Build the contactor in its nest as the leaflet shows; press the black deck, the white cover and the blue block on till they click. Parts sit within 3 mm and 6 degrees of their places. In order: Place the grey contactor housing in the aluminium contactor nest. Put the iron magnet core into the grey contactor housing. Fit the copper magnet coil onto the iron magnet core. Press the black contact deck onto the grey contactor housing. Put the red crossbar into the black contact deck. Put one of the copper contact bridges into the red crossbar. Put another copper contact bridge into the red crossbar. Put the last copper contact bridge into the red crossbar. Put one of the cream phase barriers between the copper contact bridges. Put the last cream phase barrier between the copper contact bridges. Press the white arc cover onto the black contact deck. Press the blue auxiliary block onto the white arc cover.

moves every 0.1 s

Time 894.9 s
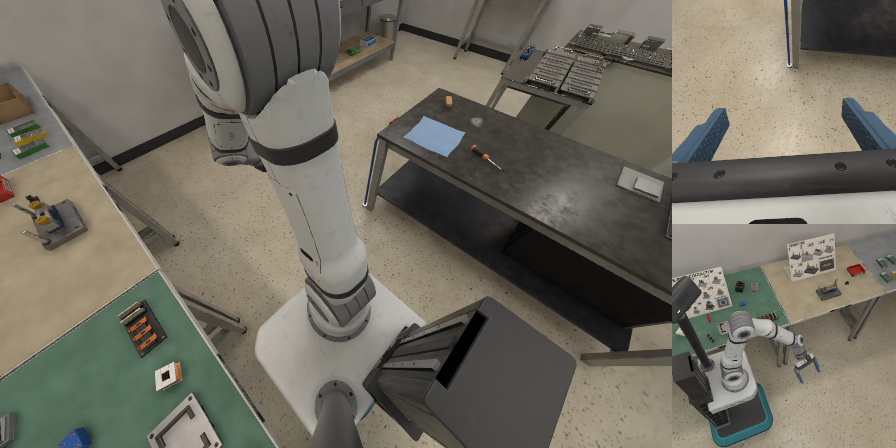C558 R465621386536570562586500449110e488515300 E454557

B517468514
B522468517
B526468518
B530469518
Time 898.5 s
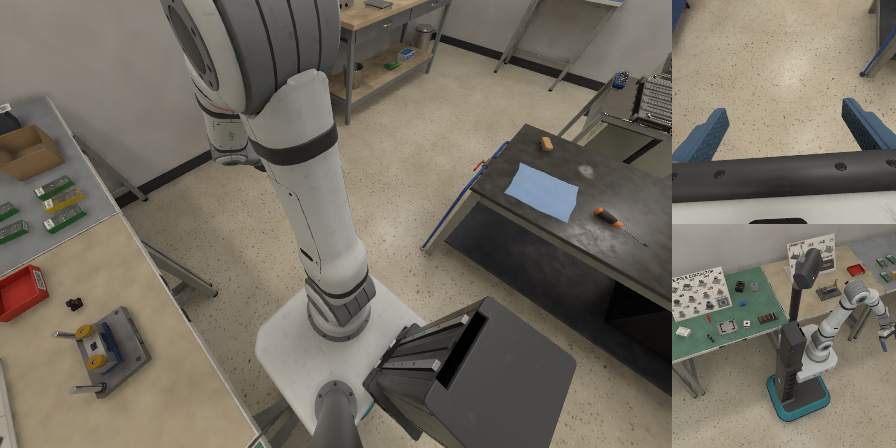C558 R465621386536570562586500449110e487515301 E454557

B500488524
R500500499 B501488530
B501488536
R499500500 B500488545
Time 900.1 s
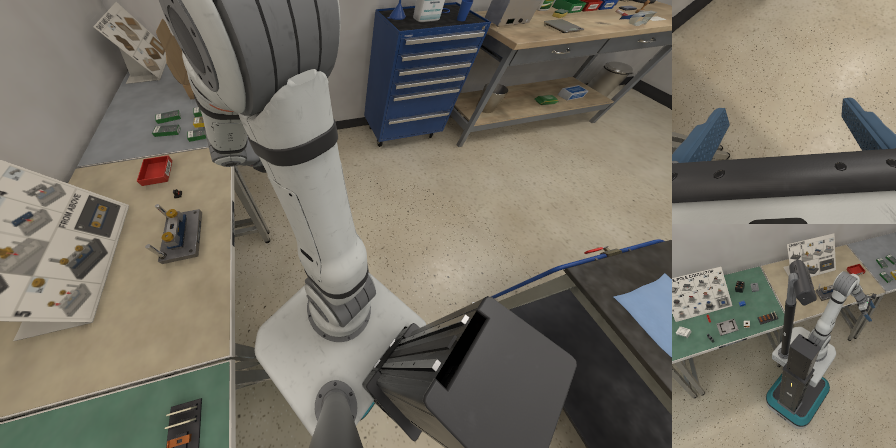C558 R463621385535570562587501450110e486515301 E454557

B504500618
B500495618
B501499620
B504504614
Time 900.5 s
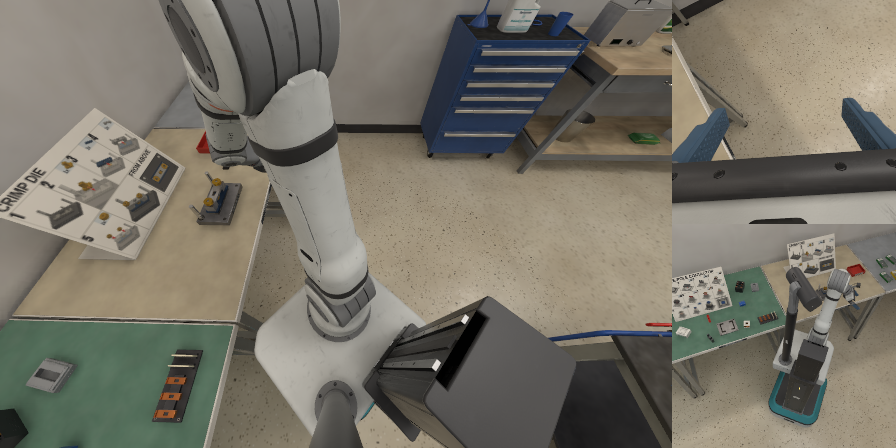C558 R463621385535570562587501450110e488515301 E454557

B501500613
B499498614
B501505606
B500505610
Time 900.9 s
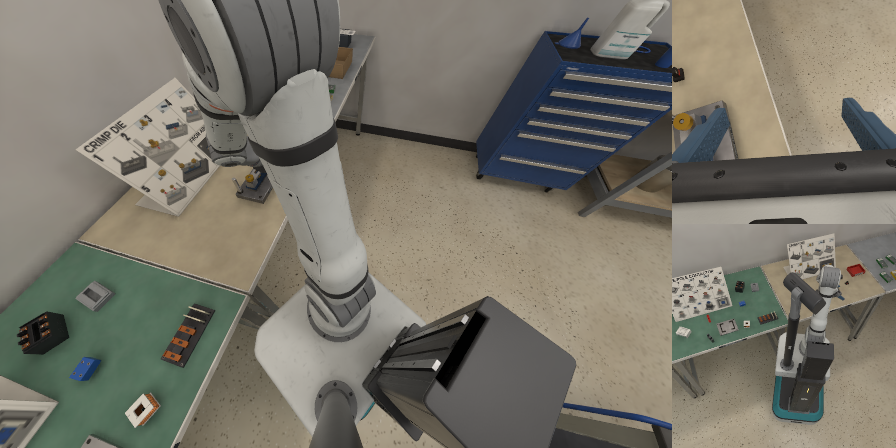C558 R465622386536569562587500450110e490515301 E454557

B499502611
B503508605
B503509600
B500504593
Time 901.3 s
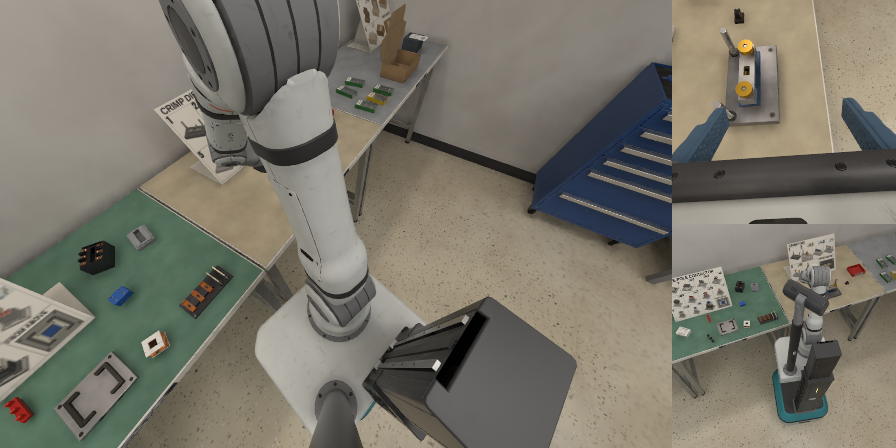C558 R465622385536570562586499450110e490515301 E455557

B501507593
R499500500 B502511584
B498507580
B499508581
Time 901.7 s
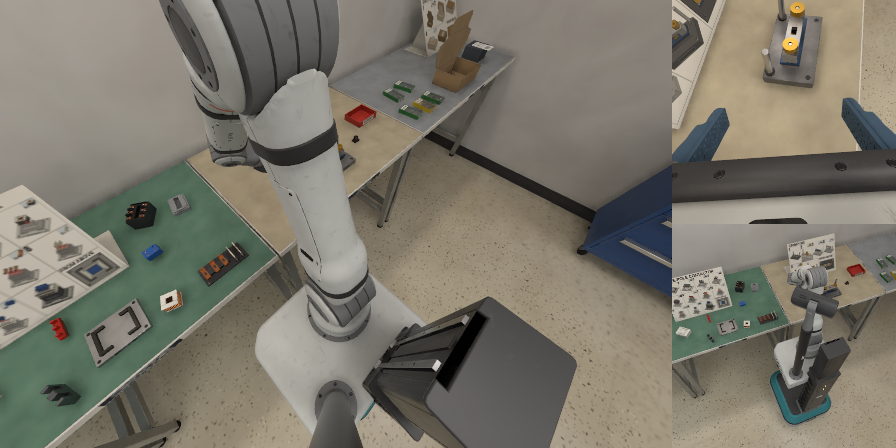C558 R463621385536570562586501450110e486515301 E454557

B500513571
B498510567
B498510566
B499514556
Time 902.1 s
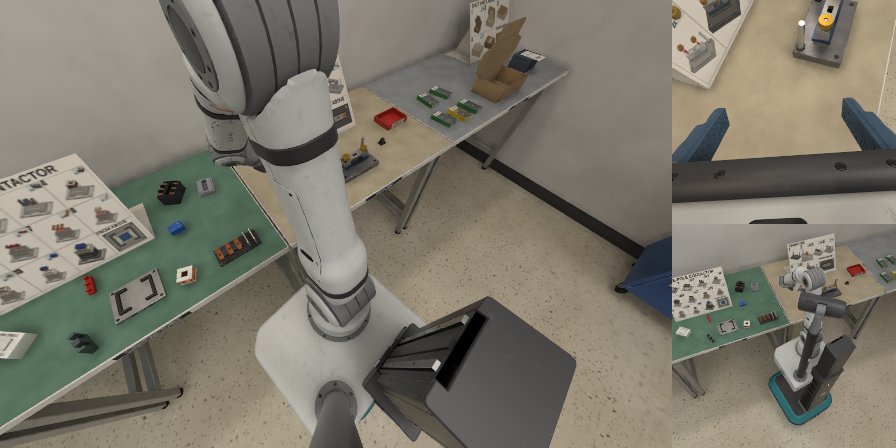C558 R463621385535570562587501450110e486515301 E454557

R495501500 B499513553
B499513550
B503515541
B502515531
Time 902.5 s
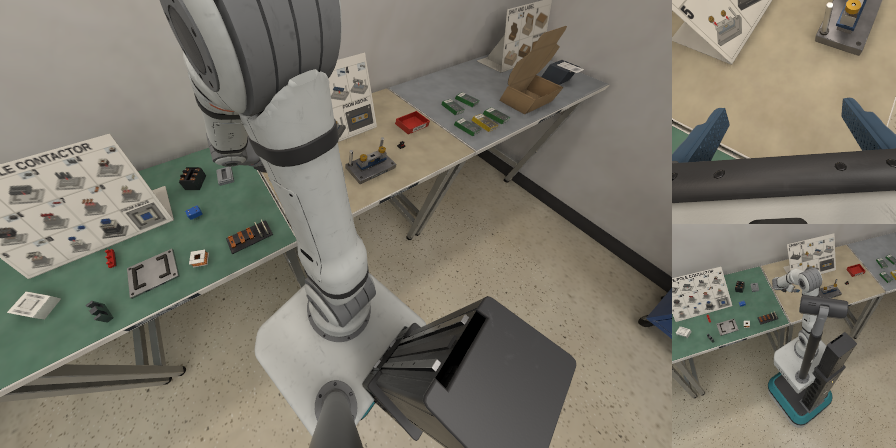C558 R464621385536570562587500450110e489515300 E454557

B501514523
R504499500 B501515517
R500500500500501500500
R500501501
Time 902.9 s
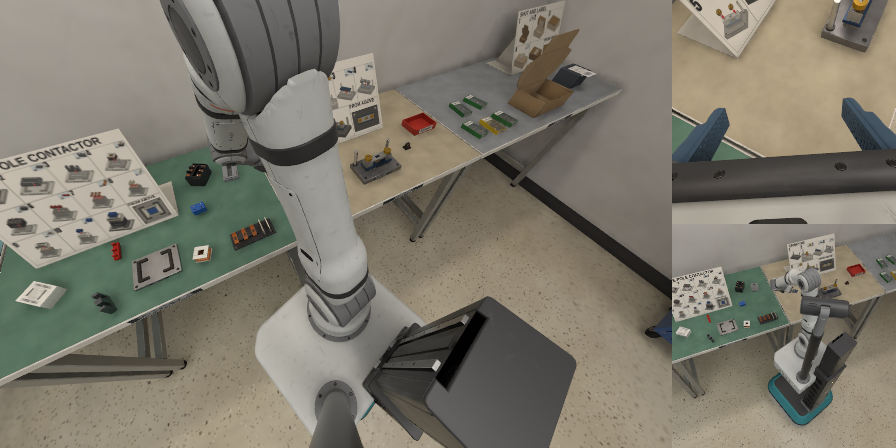C558 R465621386536570562586500449110e488515300 E454557

hold
hold
hold
hold
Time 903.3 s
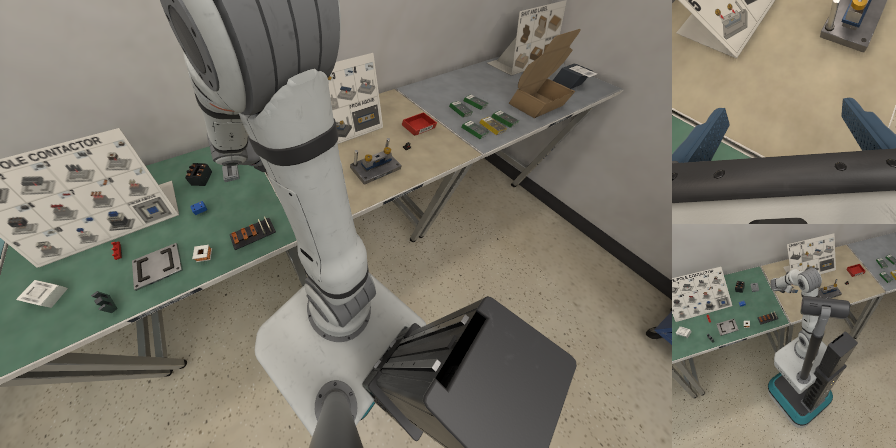C558 R465621386536570562586500449110e487515300 E454557

hold
hold
hold
hold
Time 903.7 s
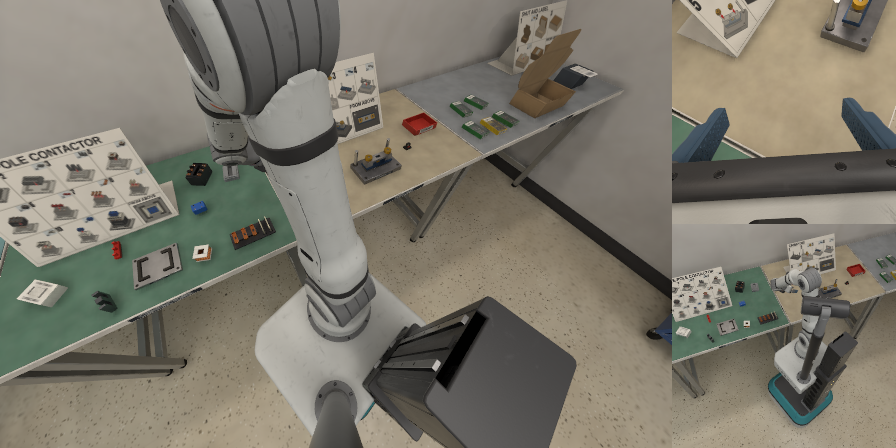C558 R465621386536570562586500449110e487515300 E454557

B500500500 E505499
E524495
E555489
E589481
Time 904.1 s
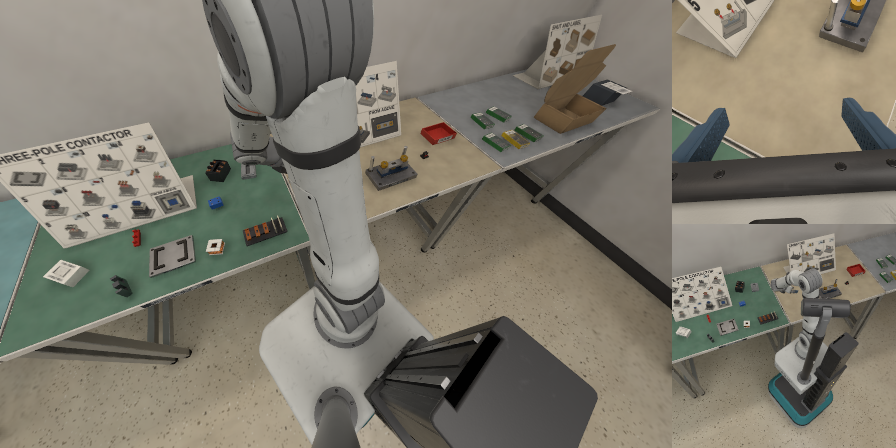C556 R485622389544570556579500438110e496516301 E462556

E618475
E634472
E635472
E621475
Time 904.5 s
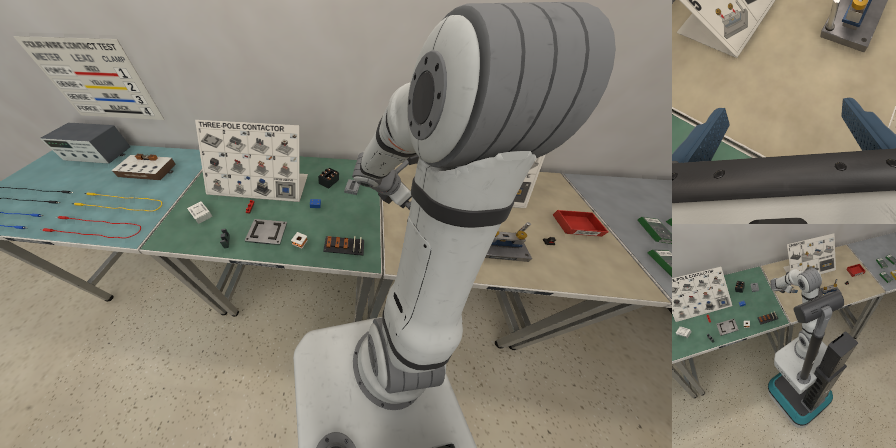C550 R570624373567570525535500406110e534518292 E494549

E593481
E557488
hold
hold
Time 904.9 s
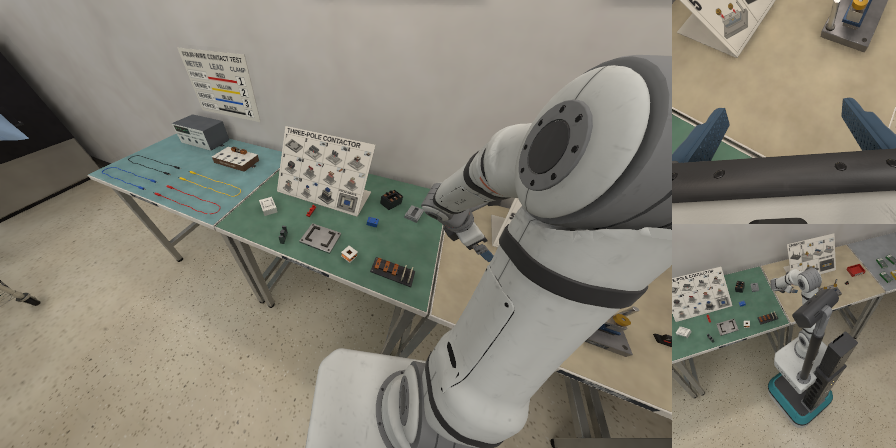C547 R604625350571570507510500400110e548519281 E508546

hold
hold
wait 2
R499496504501498500464
R498492512503496500500
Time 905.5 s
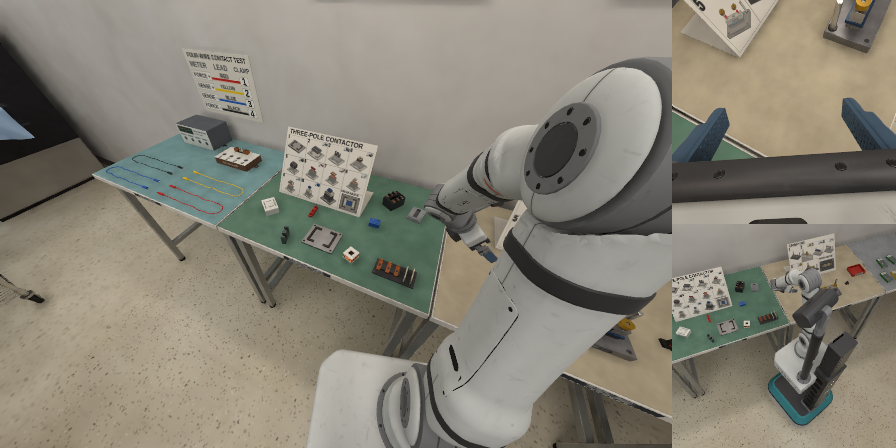C547 R604624351571570509511501401110e549519281 E509546

R495493527503491499500
R492497542503485499500
R489503554502481500500
R487507558502479500500
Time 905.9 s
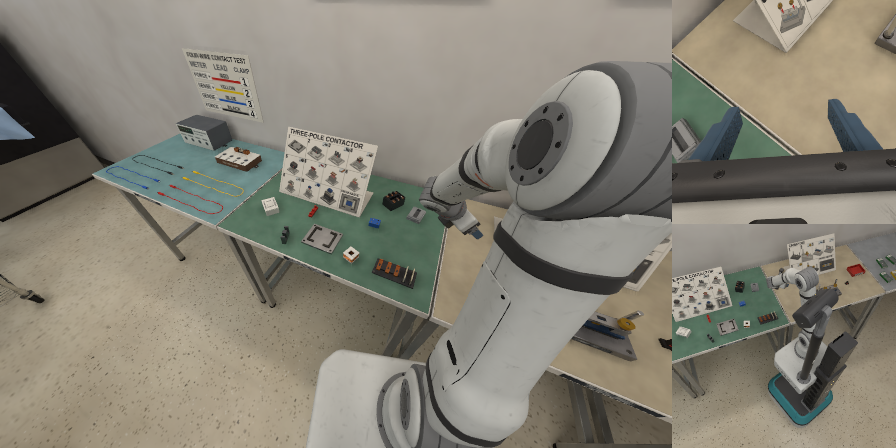C547 R600624369568569527533504406079e549520285 E509546

R486511561501479500500
R486514561500479500500
R486517559500479500500
R486520558500480501500
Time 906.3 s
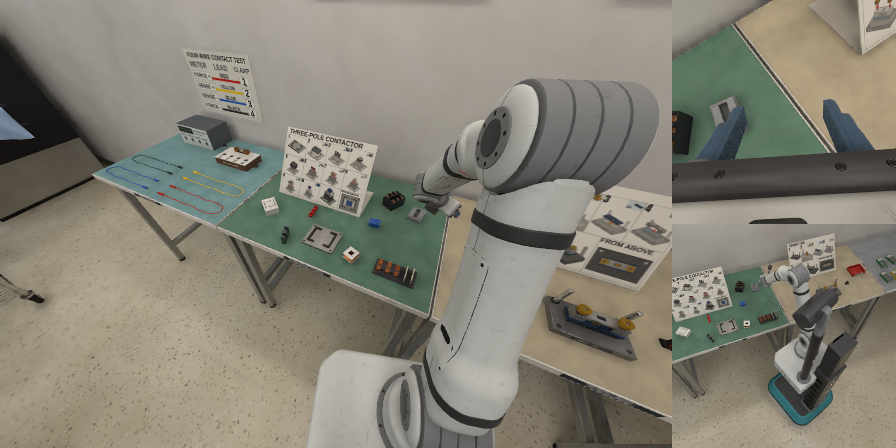C547 R594630395557569545559504420074e550525299 E509546

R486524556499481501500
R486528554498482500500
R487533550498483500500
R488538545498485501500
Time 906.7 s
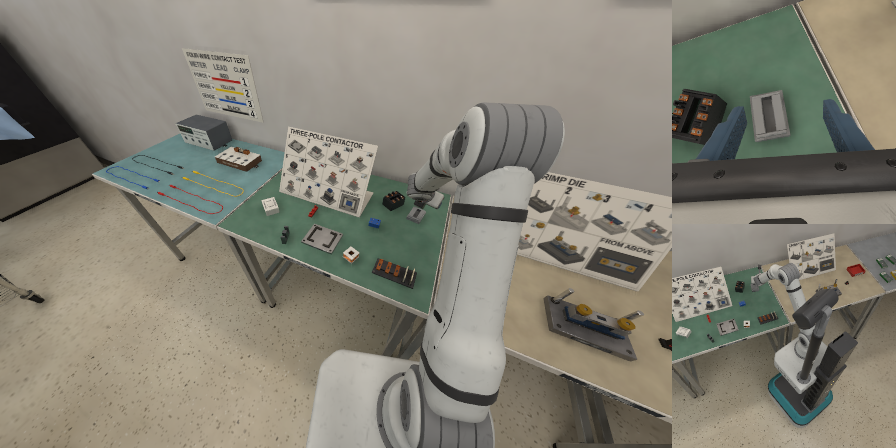C547 R589643417544571556577502437074e553535316 E509546

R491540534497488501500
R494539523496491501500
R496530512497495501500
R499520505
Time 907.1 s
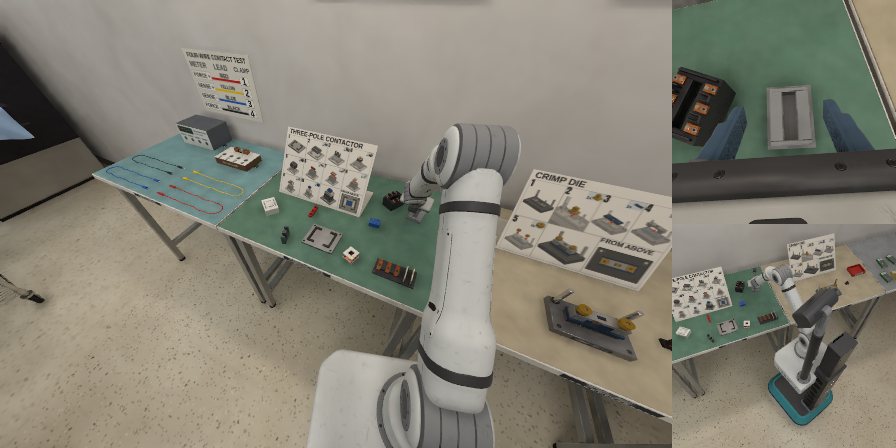C547 R586658425537574556584500445074e555547328 E509546

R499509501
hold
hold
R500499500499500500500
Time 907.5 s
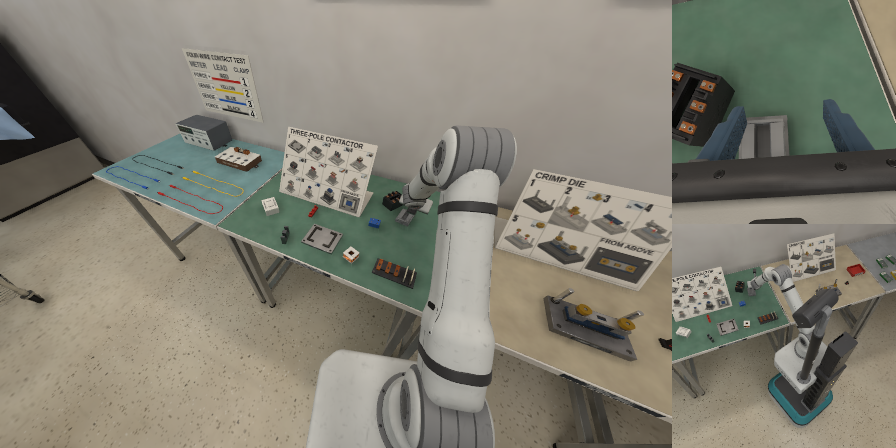C547 R586659426537574556584500445074e555548330 E509546

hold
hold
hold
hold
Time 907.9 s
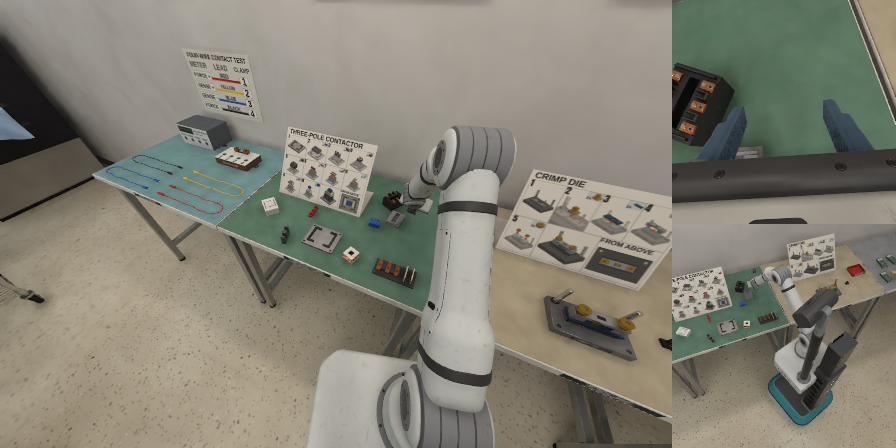C547 R586659426537574556584500445074e555548330 E509546

R499493499501500500500
R495485499502500500500
R482484496503500500500
R469491493
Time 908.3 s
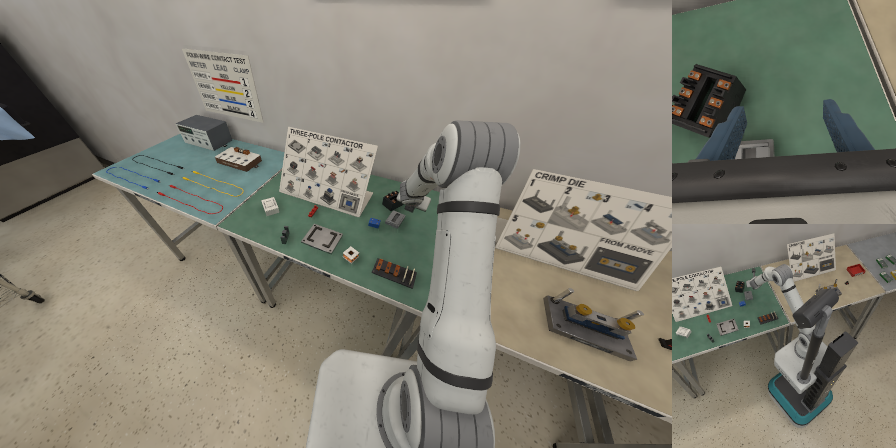C547 R581654425537573558584502445074e553545327 E509546

R461505492499500501500
R461519491497500501500
R472523493
R486519497498500500500
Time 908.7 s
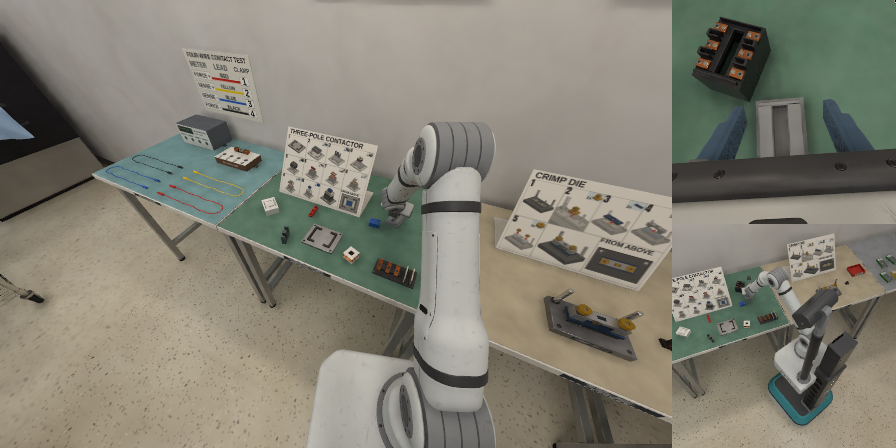C547 R568661421536575556584500445074e545546328 E509546

R496510499
hold
hold
hold
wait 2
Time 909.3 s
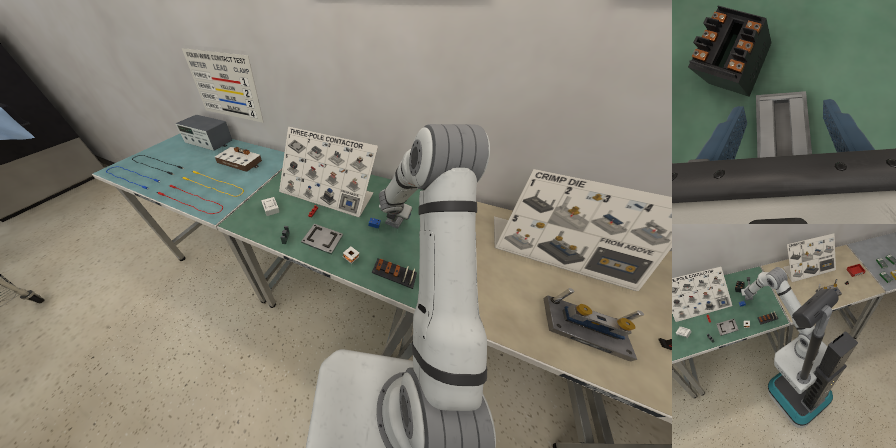C547 R567663421536575555584500445074e545547330 E509546

R498503499
R496507499
R497511499499500500500
R498513499
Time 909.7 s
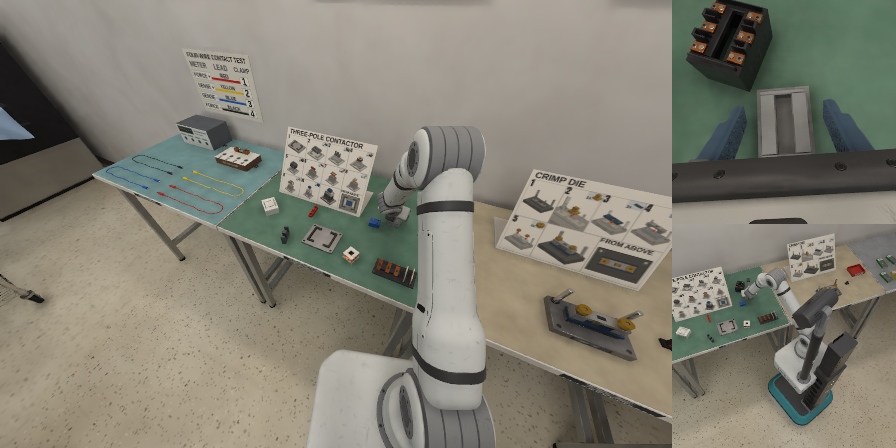C547 R566665421536575555584500445074e544548331 E509546

R499513500
R500510500
R500505500
hold
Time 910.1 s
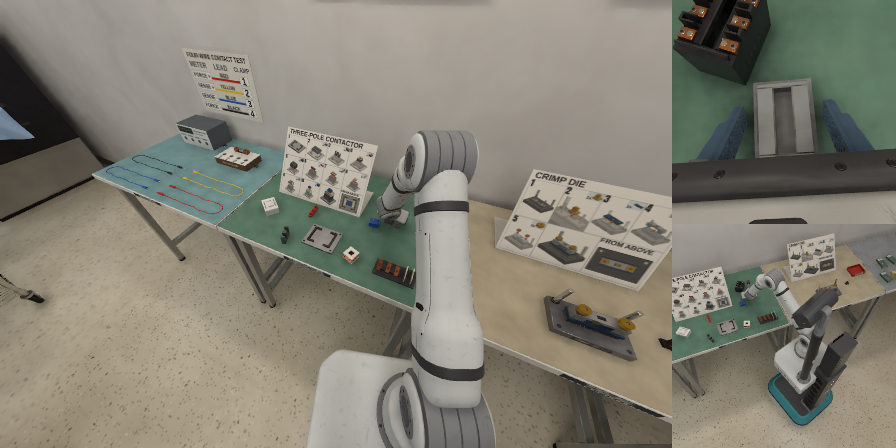C547 R566670421536576554583500445074e544551333 E509546

hold
R500500500500500500475
hold
hold
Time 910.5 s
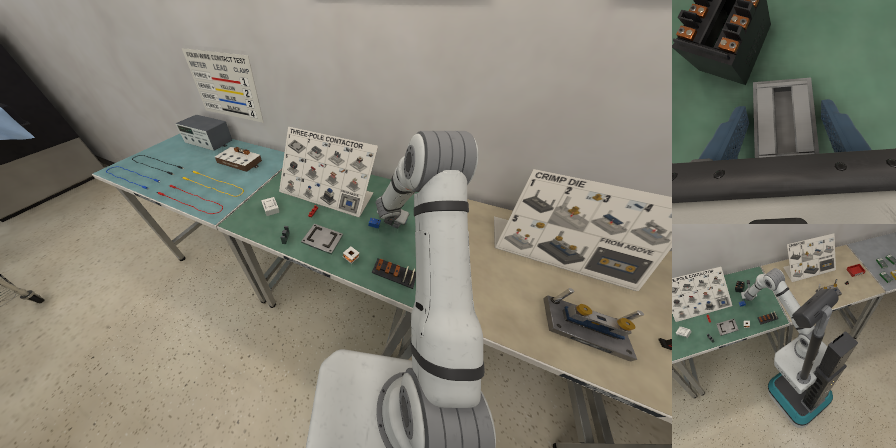C547 R566670421536576554583500445066e544551334 E509546

hold
hold
hold
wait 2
R499492499500499500500
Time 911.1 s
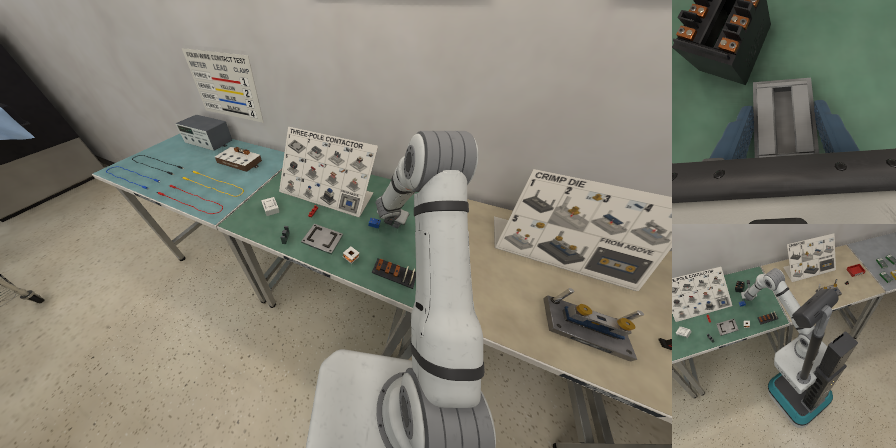C547 R566670421536576555583500445057e544551334 E509546

R496483498500496500500
R485472495499488501500
R471466492497478501500
R457467488495471501500
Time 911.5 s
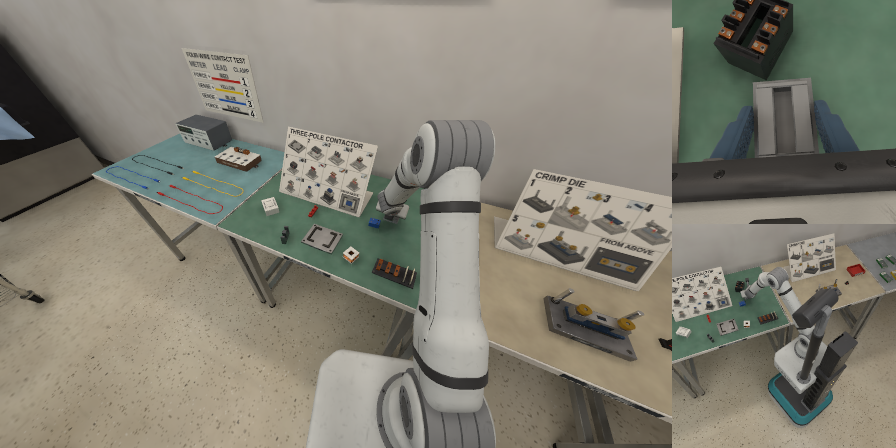C547 R559659419526577559592500460057e544543326 E509546

R449472485495467501500
R447478486497467500500
R449483486498469500500
R448488484498469500500
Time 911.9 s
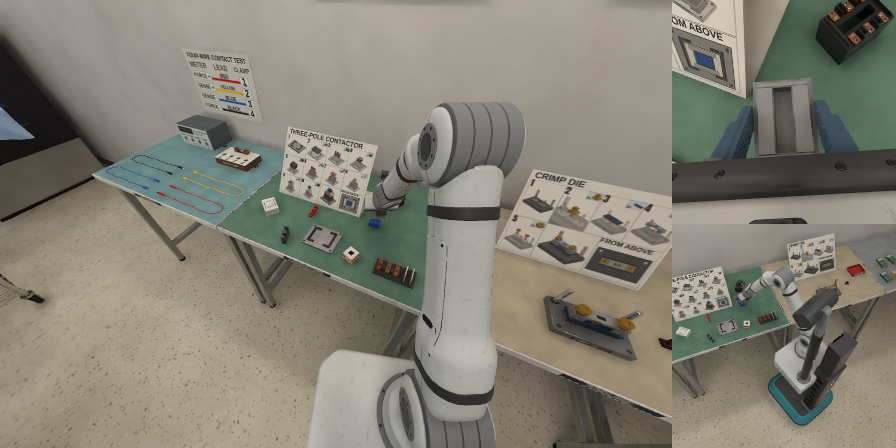C547 R538650413498580560600498506057e541534315 E509546

R444490482500467500500
R441494481501465501500
R440498481502464501500
R442505479502464502500
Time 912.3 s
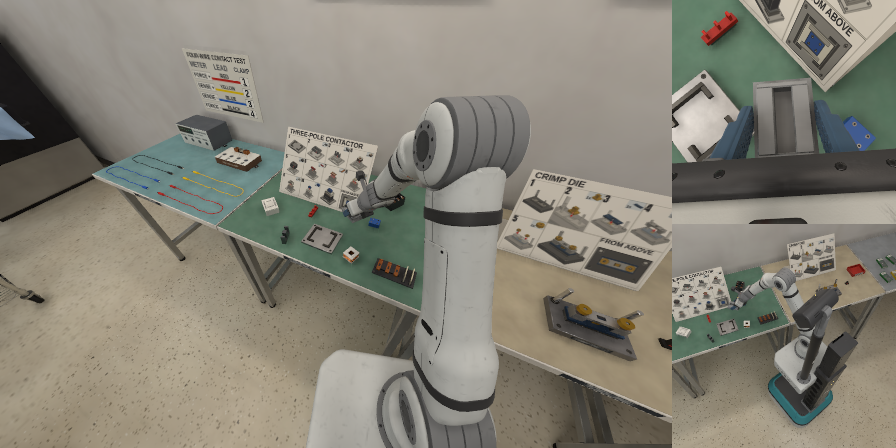C547 R517647406473580554588498547057e538532312 E509546

R443512478502465503500
R449520478502467503500
R456528480501470503500
R469528484500478503500
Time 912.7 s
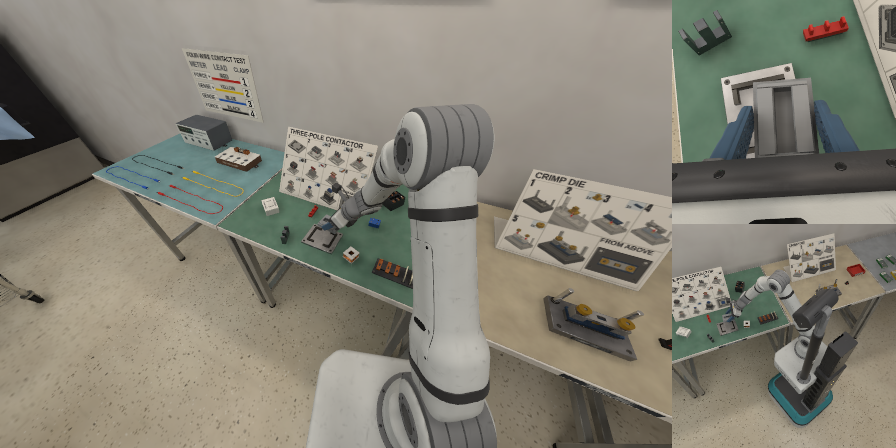C547 R492654396446577534551498586057e534537319 E509546

R483523490499487503500
R494514495
R499506499
hold
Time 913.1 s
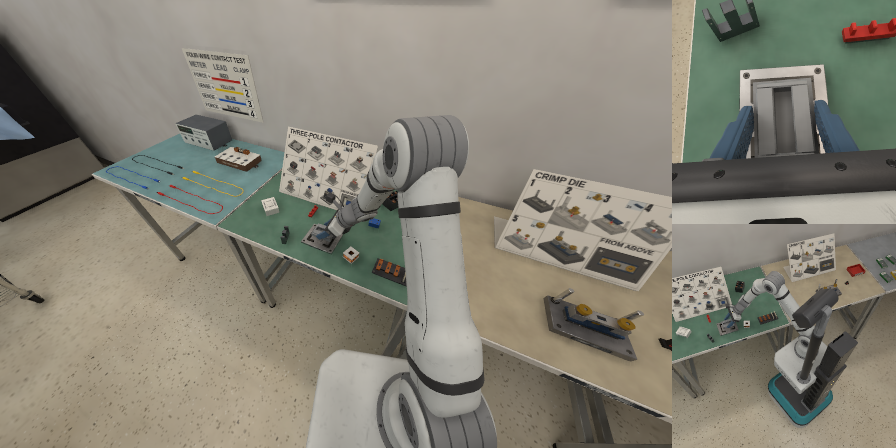C547 R488661393440575527541500591057e532542324 E509546

hold
R499500500
R498502500
R497504500
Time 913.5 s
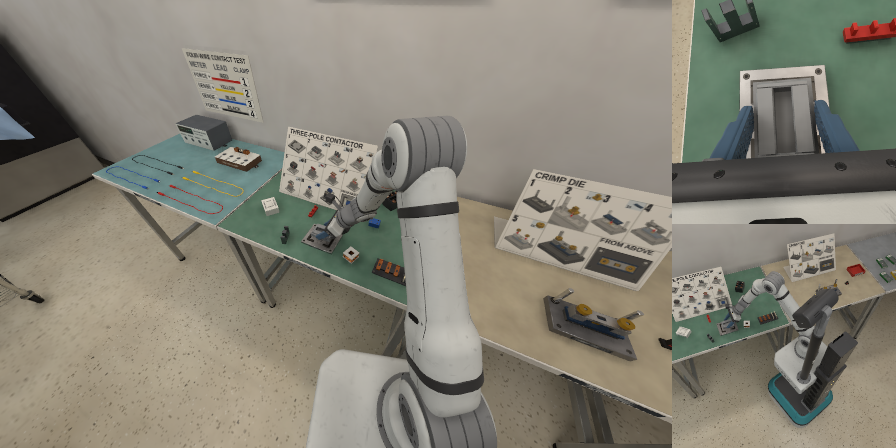C547 R487662394440575527541500591057e532542324 E509546

R497504500500501500500
R497504501
R497504500
R498505500500501500500
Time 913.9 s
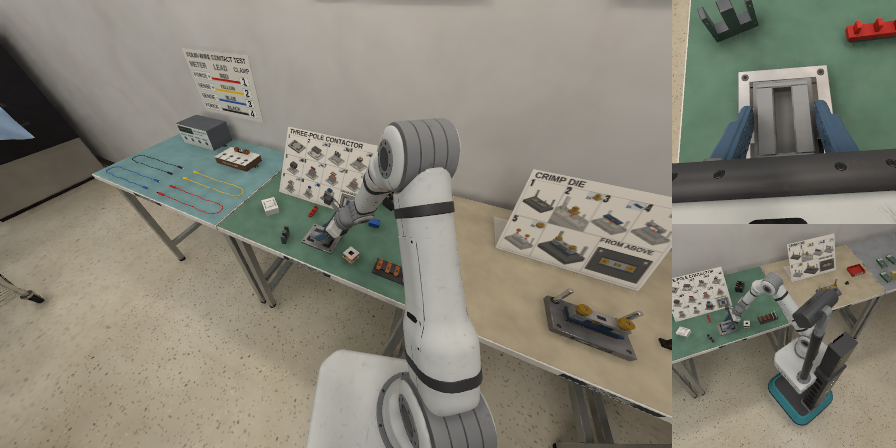C547 R486664394440576527542500591057e531543325 E509546

R499505500
R499504500
R500504500
R500505500
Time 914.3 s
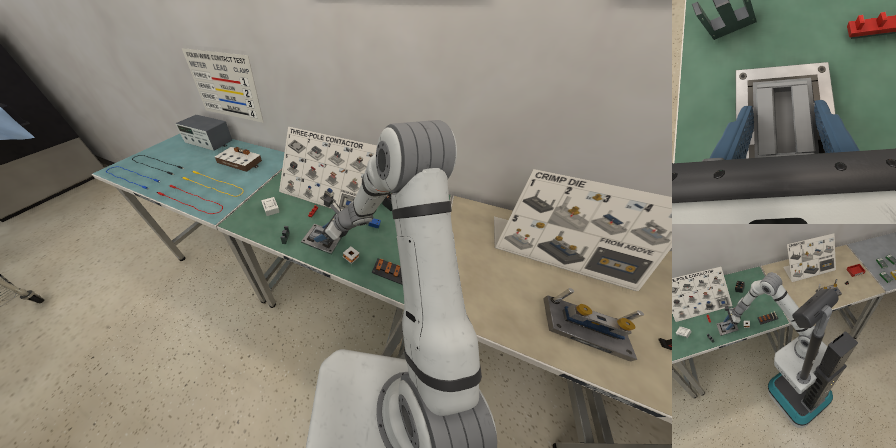C547 R486666394441576528542500591057e530545326 E509546

R500505500
R500504500
hold
R500502499499500499514
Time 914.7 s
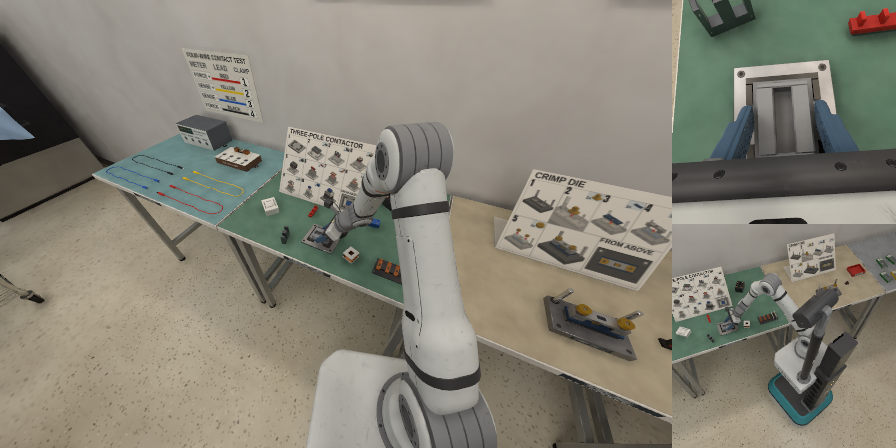C547 R485667394440575528542500591057e530546327 E509546

R500501499499500499513
hold
R500501500
hold
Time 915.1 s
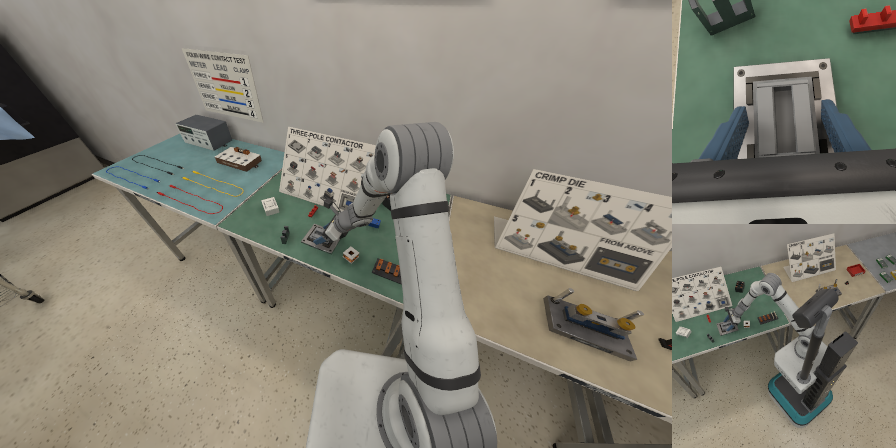C547 R485667394441576527542500591070e530546327 E509546

hold
R500493500
R499486500
R495478500501504499500
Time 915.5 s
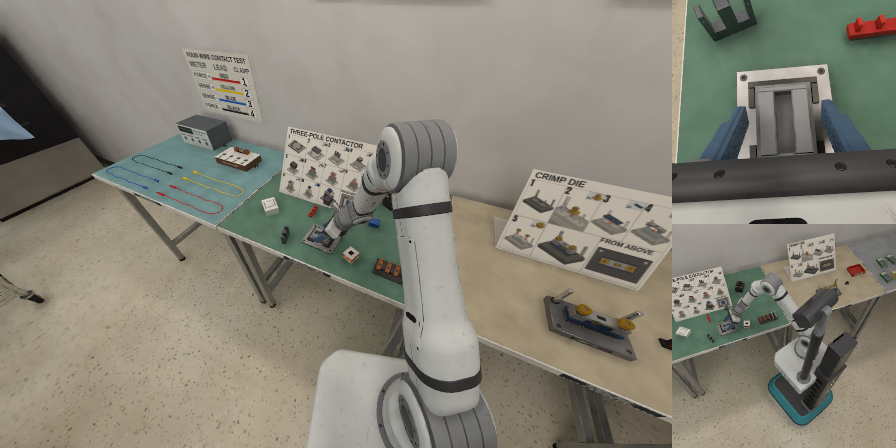C547 R485664394441576528543500590070e530544326 E509546

R490474500501509498500
R480475501500517497500
R471480501499525495462
R466487501498530495500
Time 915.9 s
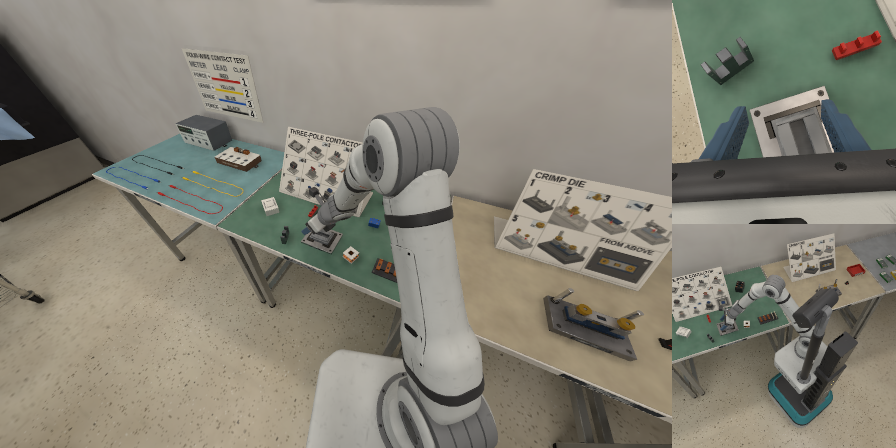C547 R476654394456579542567497574067e524537316 E509546

R468490501498530497500
R478494502499522499500
R487498501500513499500
R492500500500508500500
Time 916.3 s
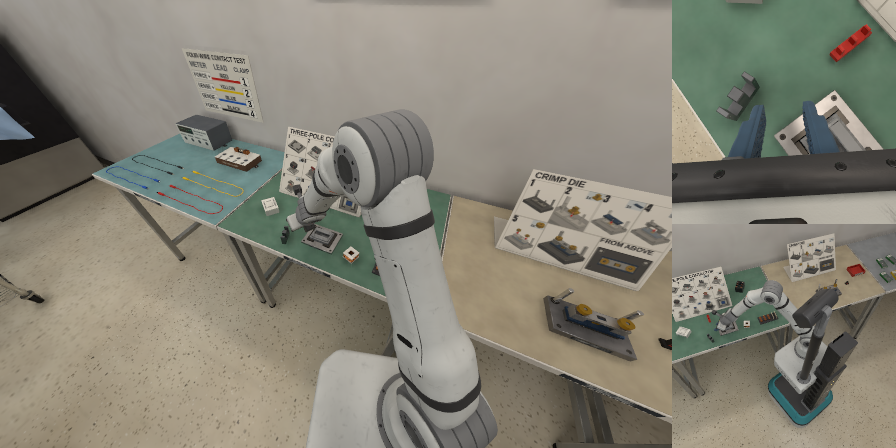C547 R468653395471581551585497553036e515536310 E509546

R491499500501508500500
R491498501502508500500
R491499501502508501500
R492499500501508501500
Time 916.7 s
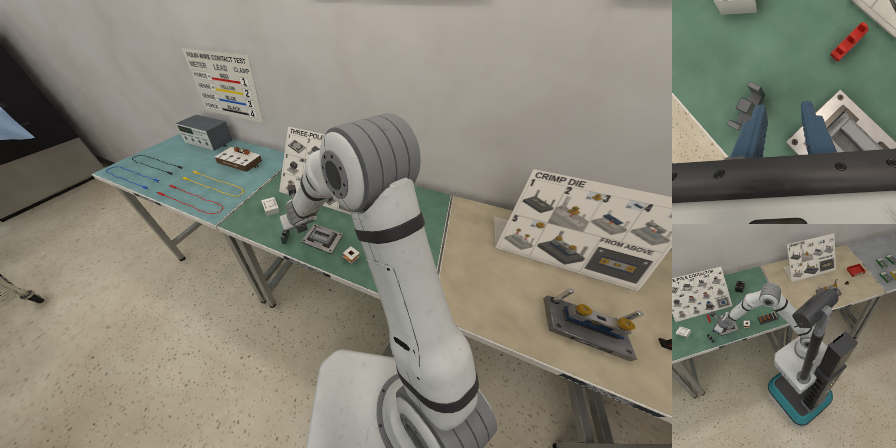C547 R463652395477580556591497541032e511537309 E509546

R489499500501510501500
R480500500503519502500
R474503500505526502500
R473506500505527503500
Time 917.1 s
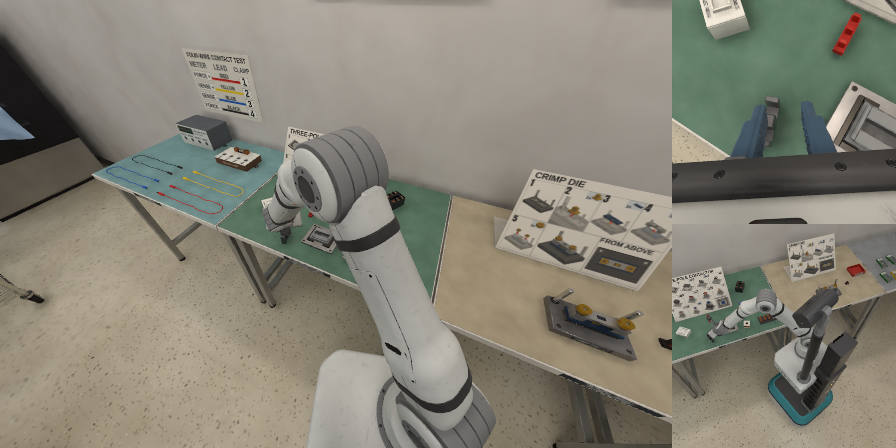C547 R455653395493577564599498513032e502540308 E509546

R478508499504523503500
R487510499503515501500
R493510499501508500500
R497506500
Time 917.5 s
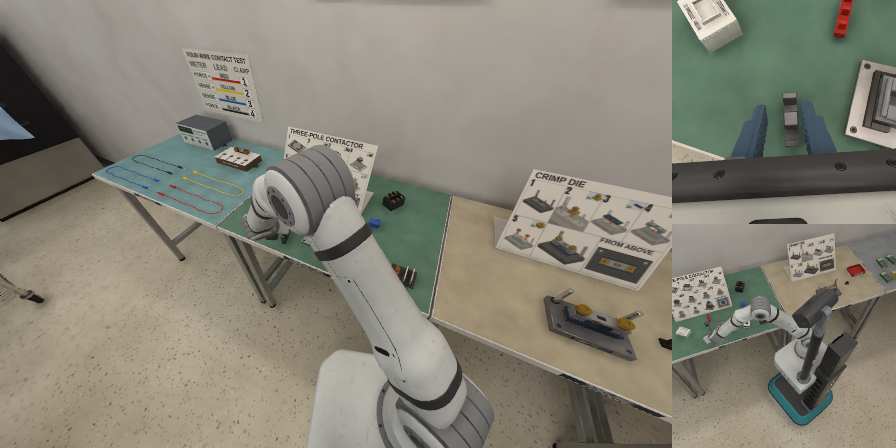C547 R450657395505575566600500493032e493547309 E509546

hold
hold
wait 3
R501499501
hold
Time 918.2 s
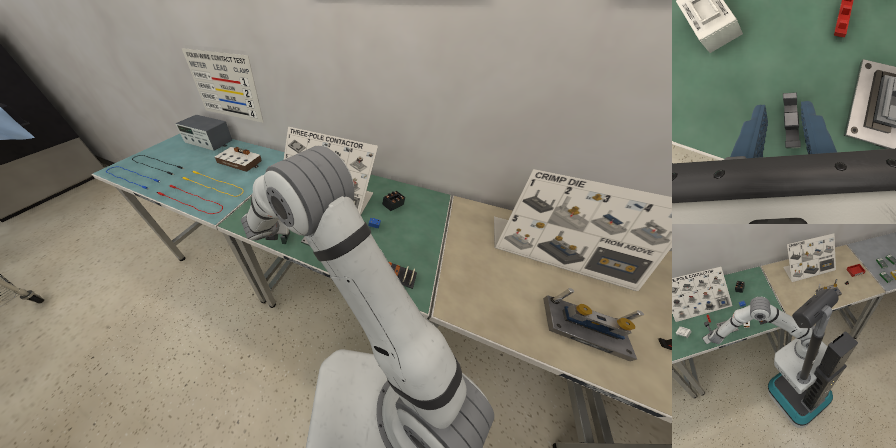C547 R450657395505575566600500493032e492548310 E509546

hold
hold
R502504501501501500500
R505508502
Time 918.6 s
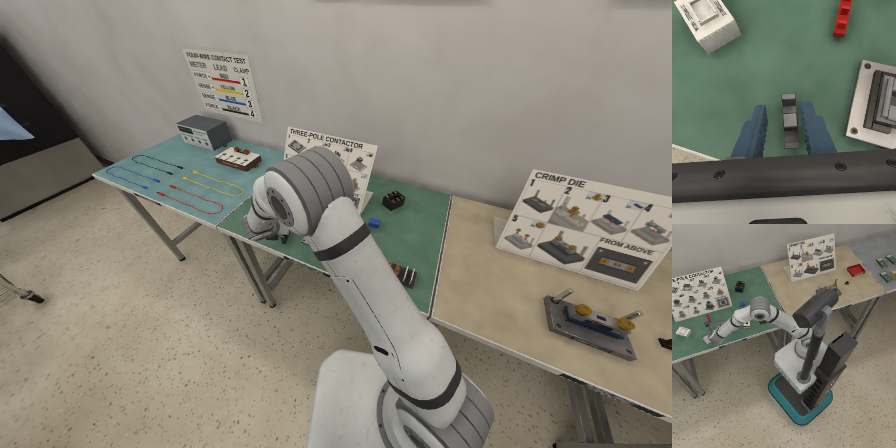C547 R450658396505574567600500492032e492548310 E509546

R505513502500501500500
R503515501500501500500
R500515500
R499512500
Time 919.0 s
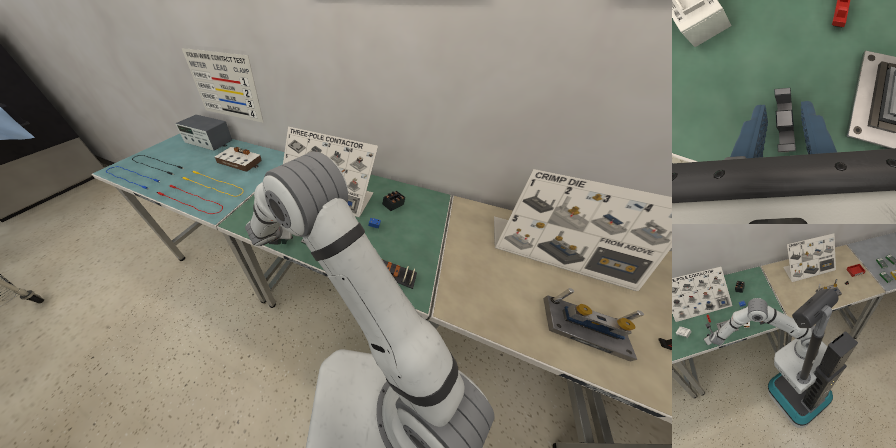C547 R451664396506574567600500491032e491551312 E509546

R500506500
hold
hold
R500500500500500500476
R500500500
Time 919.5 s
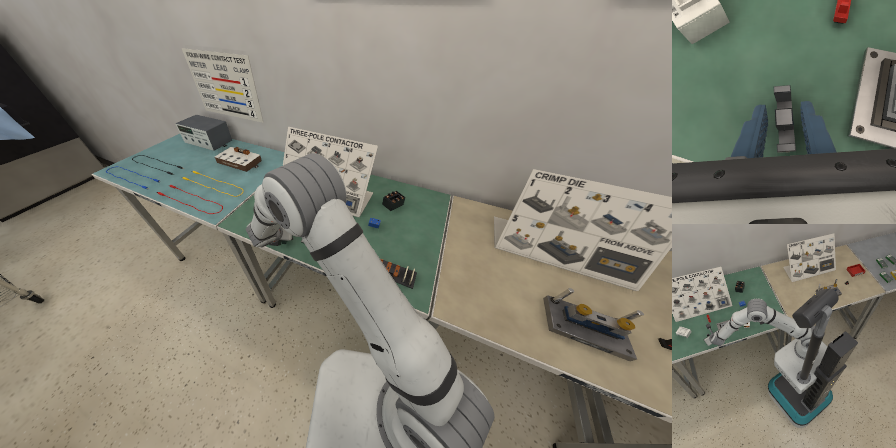C547 R451665396506574567600500491027e490552313 E509546

hold
hold
hold
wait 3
R501492500500499500500
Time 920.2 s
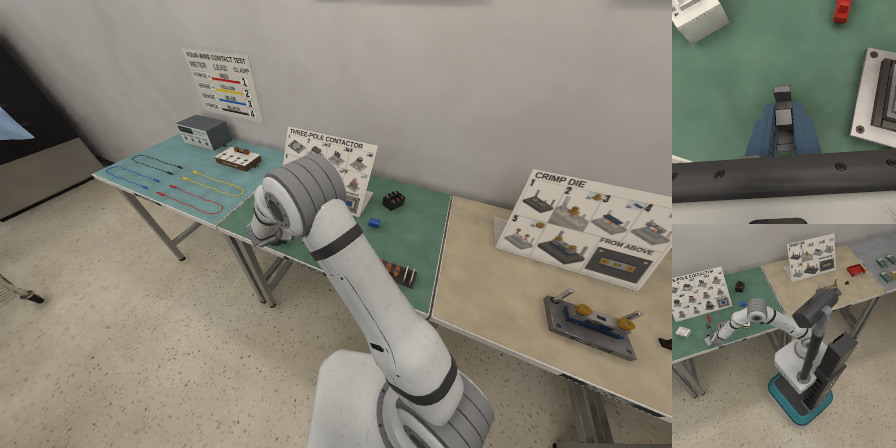C547 R451665396506574567600500491016e490552313 E509546

R503484500500497500500
R511477500498488500500
R520475499496478499500
R528478499494471498500
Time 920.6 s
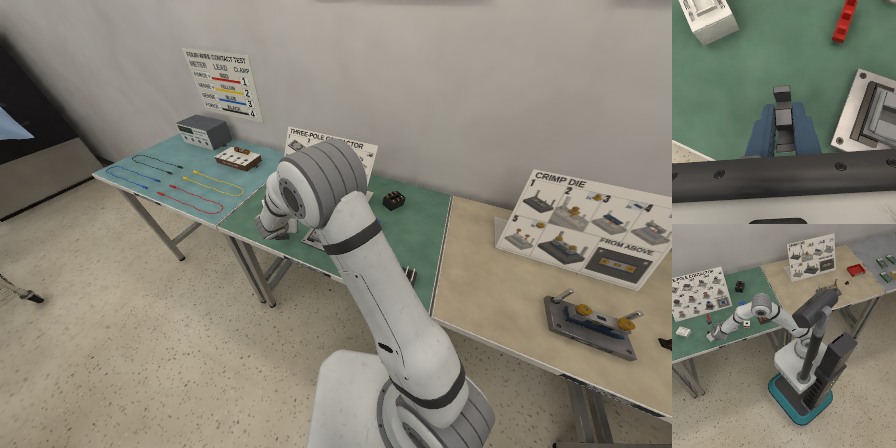C547 R456657396495576565600499509016e499544310 E509546

R530484498494470498500
R524490499496475499500
R516494500499482499500
R510498499499488499500
